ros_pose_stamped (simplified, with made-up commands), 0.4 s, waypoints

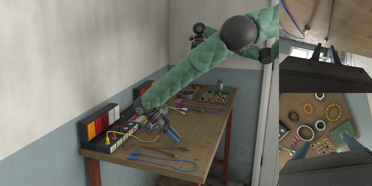R 887 5 256, 0 0 -100, 0 -100 0, 110. L 424 790 51, -61 -37 -70, 52 -85 0, 28. Camera -274 1626 604, 71 -64 -30, -67 -74 -3
right_pose: {position: {x: 0.8867, y: 0.0049, z: 0.2558}, orientation: {x: 1.000, y: 0.000, z: -0.001, w: 0.001}}
right_gripper: {position: 0.1100}
left_pose: {position: {x: 0.4238, y: 0.7900, z: 0.0514}, orientation: {x: 0.887, y: 0.251, z: -0.373, w: 0.105}}
left_gripper: {position: 0.0282}

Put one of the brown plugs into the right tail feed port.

right_pose: {position: {x: 0.8875, y: 0.0051, z: 0.2553}, orientation: {x: 1.000, y: 0.000, z: -0.001, w: 0.001}}
left_pose: {position: {x: 0.4009, y: 0.7750, z: 0.0167}, orientation: {x: 0.890, y: 0.247, z: -0.369, w: 0.105}}
